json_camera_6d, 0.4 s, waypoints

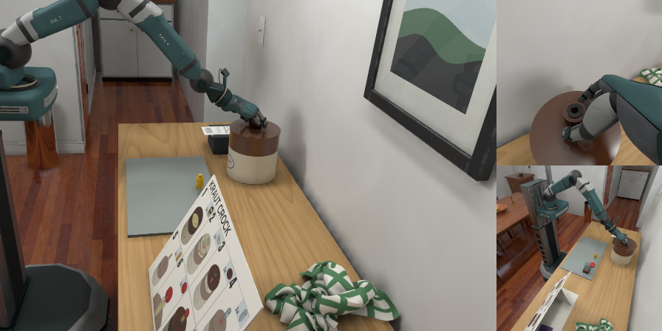R 24 -145 1546, 34 44 83, 80 33 -50, 39, tips 15 10 124, 15 84 126, 6 44 74. Base. Camera 775, 8 -89 -46
{"arm": {"position": [0.024, -0.145, 1.546], "rotation": [0.497, -0.833, 0.243, 0.800, 0.332, -0.499], "gripper": 0.039, "thumb": [0.015, 0.010, 0.124], "index": [0.015, 0.084, 0.126], "middle": [0.006, 0.044, 0.074]}, "base": [0.000, 0.000, 0.000]}

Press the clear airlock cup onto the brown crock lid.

{"arm": {"position": [0.022, -0.162, 1.529], "rotation": [0.503, -0.831, 0.239, 0.795, 0.335, -0.506], "gripper": 0.036, "thumb": [0.015, 0.014, 0.124], "index": [0.015, 0.080, 0.126], "middle": [0.006, 0.044, 0.074]}, "base": [0.000, 0.000, 0.001]}
